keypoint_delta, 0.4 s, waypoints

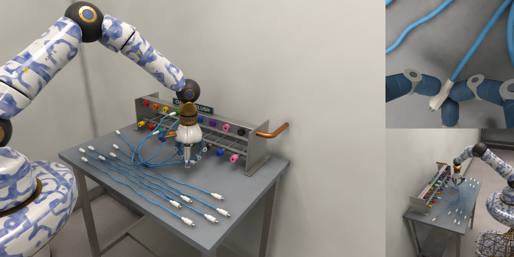R -14 472 769, 0 100 1, 10 -1 100, 10, tips 0 -18 133, 6 5 132, -11 7 131. Base. Camera 511, 0 41 91, 100 0 0

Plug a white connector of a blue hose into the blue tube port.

R511476485506500511492500490t500506497i497494497m502498498 B500500500
